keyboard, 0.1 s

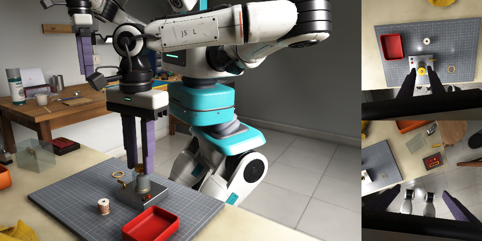R -287 114 820, 0 100 0, -42 0 91, 128. L -90 271 522, 0 100 1, -83 -1 55, 34. Base. Camera 364, 0 31 95, 100 1 0

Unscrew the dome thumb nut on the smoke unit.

L> x30
